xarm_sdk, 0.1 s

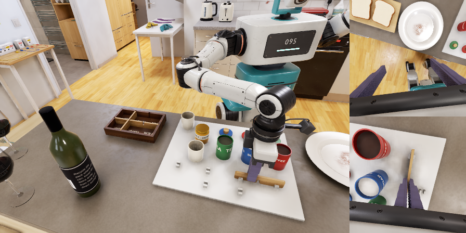R 555 -312 955, 0 0 -100, 91 -42 0, 5. L 421 131 1204, 0 0 -100, 0 -100 0, 128. Base. Camera 866 -566 1445, -79 9 -60, 14 99 -5
right.set_servo_cartesian([554.9, -312.1, 954.9, 179.7, 0.1, 65.0])
right.set_gripper_position(32)
left.set_servo_cartesian([420.6, 131.2, 1204.3, 180.0, 0.0, 0.0])
left.set_gripper_position(850)
base.move(0.0, 0.0, 0.0)

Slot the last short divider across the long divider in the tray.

right.set_servo_cartesian([554.5, -313.0, 965.9, 179.7, 0.0, 65.0])
right.set_gripper_position(0)
left.set_servo_cartesian([420.7, 131.1, 1204.3, 180.0, 0.0, 0.0])
